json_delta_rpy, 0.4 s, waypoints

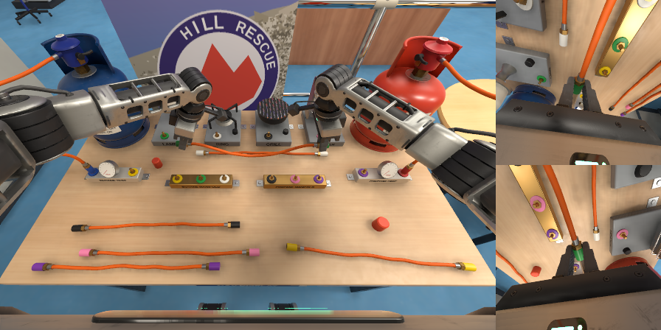R 522 -223 859, 1 -18 -98, 100 0 0, 17. L 528 195 860, 2 36 -93, -100 3 -1, 17. Base. Head 0 54. Camera 113 0 1323, 58 0 -81, 0 -100 0

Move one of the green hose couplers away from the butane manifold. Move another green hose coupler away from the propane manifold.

{"right": {"position": {"x": -66.4, "y": 9.6, "z": 29.8}, "rotation": {"roll": 0.1, "pitch": 0.1, "yaw": 0.7}, "grip": 0.00}, "left": {"position": {"x": -65.2, "y": -26.9, "z": 30.1}, "rotation": {"roll": 1.3, "pitch": 0.3, "yaw": -0.9}, "grip": 0.00}, "base": {"forward": 0.1, "left": 0.0, "turn_left": 0.0}}
